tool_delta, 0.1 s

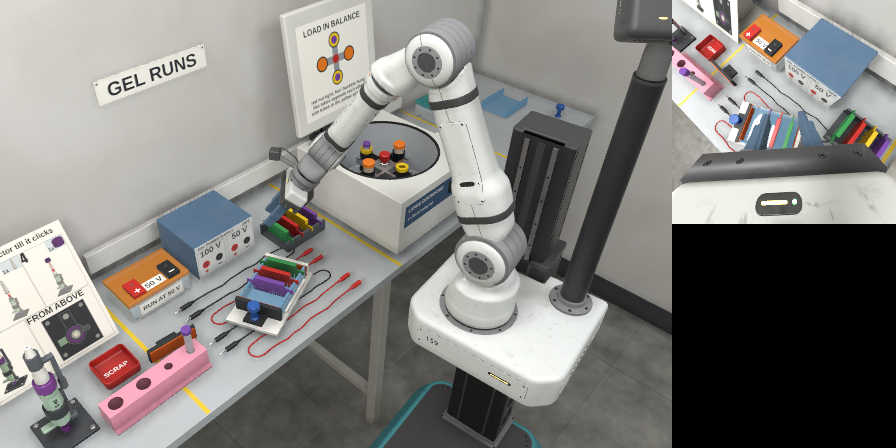R -151 893 1130, -61 79 -1, -2 -1 100, 39. Base. Camera 1117, 0 63 78, 100 0 0

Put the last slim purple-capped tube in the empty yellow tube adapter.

R522453520508499492500 B500500500
